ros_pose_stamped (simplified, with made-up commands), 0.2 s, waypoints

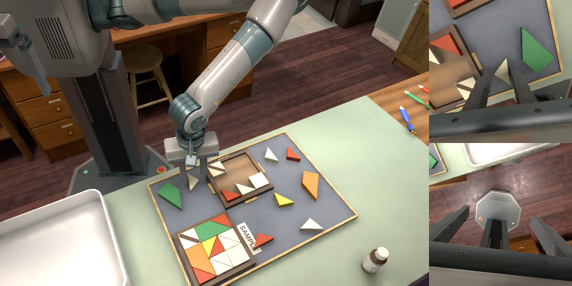R 361 23 319, 0 0 -100, 0 -100 0, 128. L 419 410 33, 0 0 -100, 18 -98 0, 40. Base. Camera 923 447 776, -65 3 -76, 4 100 0
right_pose: {position: {x: 0.3615, y: 0.0234, z: 0.3191}, orientation: {x: 1.000, y: 0.000, z: -0.001, w: 0.001}}
right_gripper: {position: 0.1280}
left_pose: {position: {x: 0.4193, y: 0.4095, z: 0.0331}, orientation: {x: 0.996, y: 0.089, z: -0.002, w: 0.000}}
left_gripper: {position: 0.0396}
base: {forward: 0.0000, left: 0.0000, turn_left: 0.000}

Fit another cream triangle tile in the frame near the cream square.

right_pose: {position: {x: 0.3612, y: 0.0233, z: 0.3192}, orientation: {x: 1.000, y: 0.000, z: -0.001, w: 0.000}}
left_pose: {position: {x: 0.4191, y: 0.4096, z: 0.0333}, orientation: {x: 0.996, y: 0.089, z: -0.002, w: 0.000}}
left_gripper: {position: 0.0236}
base: {forward: -0.0003, left: -0.0001, turn_left: 0.000}
